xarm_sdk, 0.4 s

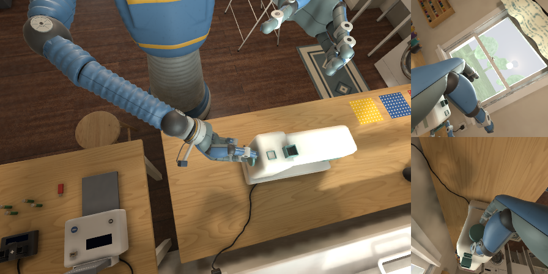R 854 177 1008, 38 92 -5, -10 -1 -99, 52, tips 26 21 198, 26 129 200, 11 70 119, -19 65 107. L 688 272 1387, 79 -61 5, -61 -79 -1, 154, tips 26 17 196, 37 -167 199, 7 -168 200, -22 -169 194. Camera 998 -54 1722, -33 12 -94, 22 97 5
right.set_servo_cartesian([853.8, 177.5, 1008.5, -92.7, 5.2, -22.9])
right.set_gripper_position(289)
right.move_thumb(26.1, 21.2, 197.6)
right.move_index(26.0, 128.5, 199.8)
right.move_middle(11.0, 70.3, 119.2)
right.move_ring(-18.5, 64.6, 106.5)
left.set_servo_cartesian([688.4, 271.7, 1386.6, -6.3, -87.3, 148.4])
left.set_gripper_position(850)
left.move_thumb(26.4, 17.3, 196.4)
left.move_index(37.1, -167.0, 198.5)
left.move_middle(7.0, -167.6, 199.6)
left.move_ring(-22.1, -168.6, 193.7)

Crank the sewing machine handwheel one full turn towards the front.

right.set_servo_cartesian([853.0, 180.2, 1012.2, -102.6, 25.9, -29.0])
right.set_gripper_position(242)
right.move_thumb(26.1, 29.2, 197.6)
right.move_index(26.0, 120.5, 199.8)
right.move_middle(11.0, 70.0, 118.6)
right.move_ring(-18.6, 64.6, 106.4)
left.set_servo_cartesian([688.5, 272.7, 1386.5, -8.2, -87.2, 150.4])
